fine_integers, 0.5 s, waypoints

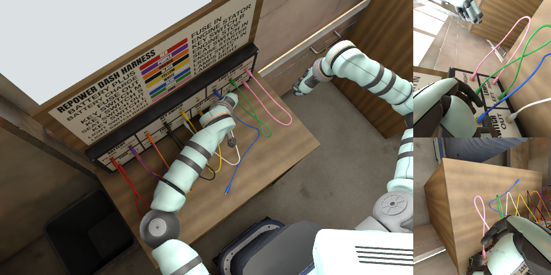R 520 -363 164, 57 -31 -76, -22 84 -50, 10, tips 14 23 90, 15 56 92, 6 36 62. L 600 -121 147, 39 6 -92, -26 97 -5, 10, tips 15 -24 90, 14 -56 92, 6 -36 61. Base. Camera 302 155 1075, 25 -18 -95, -59 -81 0
52028,-36349,16423,-4951,24877,-5968,1050,1424,2286,9006,1463,5580,9172,554,3611,6174,59963,-12066,14701,-3691,27094,64,997,1477,-2364,9031,1435,-5602,9157,552,-3639,6134,0,0,0

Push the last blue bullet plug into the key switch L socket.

52037,-36347,16429,-4951,24879,-5974,1058,1499,2293,9003,1465,5574,9176,556,3612,6185,55293,-9405,12926,-8449,25783,799,1036,1484,-2386,9038,1491,-5662,9146,552,-3632,6210,10,0,0
